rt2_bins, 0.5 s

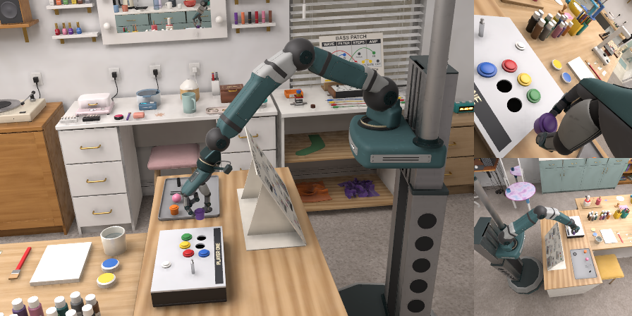R 646 283 121, -14 -7 -99, 90 41 -16, 16, tips 15 26 124, 15 69 125, 6 44 63. Base. Camera 365 1611 899, 11 -91 -41, -99 -9 -5

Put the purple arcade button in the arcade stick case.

0 119 199 116 127 130 153 254 128 128 128 128 128 128 128 128 128 128 128 128
